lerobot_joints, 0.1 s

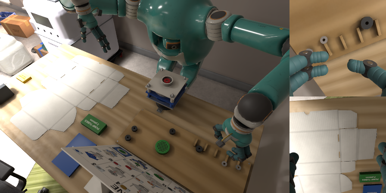R joints 116 77 -43 114 112 -115 -19, 439 -220 957, 0 0 -100, 0 100 0, 126, tips 0 -75 146, 12 74 147, -12 74 147. L joints 114 96 -81 88 103 -87 81, 537 452 813, 0 -1 -100, -45 -89 1, 27, tips 0 23 129, 12 -21 131, -12 -22 130. Torso joints 293. Base. Camera 882 392 1406, -51 -40 -77, -55 83 -7
{"right_j1.pos": 115.9, "right_j2.pos": 77.1, "right_j3.pos": -43.2, "right_j4.pos": 113.9, "right_j5.pos": 112.2, "right_j6.pos": -114.9, "right_j7.pos": -18.9, "right_grip.pos": 100, "right_thumb_x.pos": 0.0, "right_thumb_y.pos": -74.9, "right_thumb_z.pos": 145.6, "right_index_x.pos": 11.5, "right_index_y.pos": 73.6, "right_index_z.pos": 146.7, "right_middle_x.pos": -11.5, "right_middle_y.pos": 73.6, "right_middle_z.pos": 146.7, "left_j1.pos": 114.0, "left_j2.pos": 95.6, "left_j3.pos": -80.8, "left_j4.pos": 87.6, "left_j5.pos": 102.5, "left_j6.pos": -86.8, "left_j7.pos": 81.2, "left_grip.pos": 21, "left_thumb_x.pos": 0.0, "left_thumb_y.pos": 22.7, "left_thumb_z.pos": 129.2, "left_index_x.pos": 11.5, "left_index_y.pos": -21.3, "left_index_z.pos": 130.8, "left_middle_x.pos": -11.5, "left_middle_y.pos": -21.7, "left_middle_z.pos": 130.5, "t1.pos": 293.3, "forward.pos": 0.0, "left.pos": 0.0, "turn_left.pos": 0.0}

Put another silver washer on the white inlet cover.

{"right_j1.pos": 115.9, "right_j2.pos": 77.1, "right_j3.pos": -43.2, "right_j4.pos": 113.9, "right_j5.pos": 112.2, "right_j6.pos": -114.9, "right_j7.pos": -18.9, "right_grip.pos": 100, "right_thumb_x.pos": 0.0, "right_thumb_y.pos": -74.9, "right_thumb_z.pos": 145.6, "right_index_x.pos": 11.5, "right_index_y.pos": 73.6, "right_index_z.pos": 146.8, "right_middle_x.pos": -11.5, "right_middle_y.pos": 73.6, "right_middle_z.pos": 146.8, "left_j1.pos": 111.4, "left_j2.pos": 95.0, "left_j3.pos": -81.2, "left_j4.pos": 81.6, "left_j5.pos": 102.3, "left_j6.pos": -84.7, "left_j7.pos": 91.1, "left_grip.pos": 21, "left_thumb_x.pos": 0.0, "left_thumb_y.pos": 22.6, "left_thumb_z.pos": 129.8, "left_index_x.pos": 11.5, "left_index_y.pos": -21.4, "left_index_z.pos": 130.8, "left_middle_x.pos": -11.5, "left_middle_y.pos": -21.3, "left_middle_z.pos": 130.6, "t1.pos": 293.3, "forward.pos": 0.0, "left.pos": 0.0, "turn_left.pos": 0.0}
